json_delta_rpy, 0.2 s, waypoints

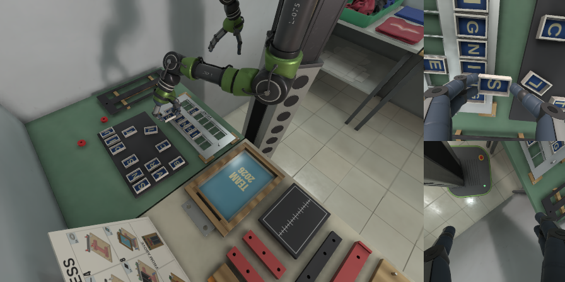R 80 -222 1037, 22 0 -98, 98 0 22, 126, tips 0 -75 146, 12 74 147, -12 74 147. L 386 38 908, 1 -5 -100, 88 48 -1, 49, tips 0 33 145, 12 -33 147, -12 -33 147. Base. Camera 336 647 1534, -14 -57 -81, -98 19 4

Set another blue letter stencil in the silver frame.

{"right": {"position": {"x": 0.1, "y": 0.1, "z": 0.0}, "thumb": {"thumb_x": 0.0, "thumb_y": 0.2, "thumb_z": 0.1}, "index": {"index_x": 0.0, "index_y": -0.2, "index_z": 0.1}, "middle": {"middle_x": 0.0, "middle_y": -0.2, "middle_z": 0.1}}, "left": {"position": {"x": -45.9, "y": -63.5, "z": -0.7}, "rotation": {"roll": -2.5, "pitch": 0.6, "yaw": 0.5}, "grip": 0.27, "thumb": {"thumb_x": 0.0, "thumb_y": -13.0, "thumb_z": -2.7}, "index": {"index_x": 0.0, "index_y": 10.7, "index_z": -1.8}, "middle": {"middle_x": 0.0, "middle_y": 10.2, "middle_z": -1.8}}, "base": {"forward": 0.0, "left": 0.1, "turn_left": 0.0}}
